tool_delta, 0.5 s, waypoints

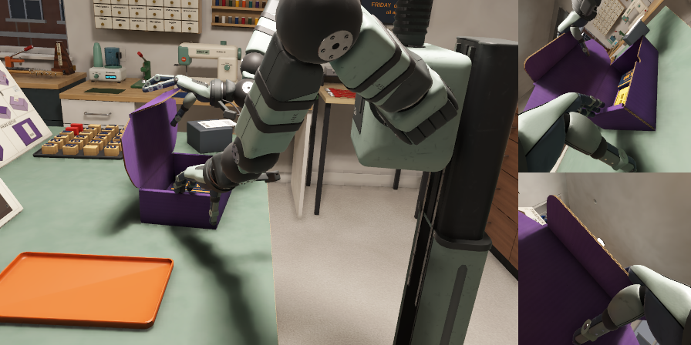R -213 229 996, -79 60 -9, -60 -80 -7, 81, tips 13 -10 103, 18 88 105, 4 89 106, -11 90 102. L -98 372 789, -20 94 26, 60 33 -73, 81, tips 12 11 103, 18 -89 104, 2 -91 105, -11 -90 102. Base. Camera 442, 2 36 93, 100 -5 0

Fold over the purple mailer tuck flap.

R496485536469499500500t500499500i500501500m500499500 L499503505497499500493t500500500i500500500m501508502r500500500 B501500500
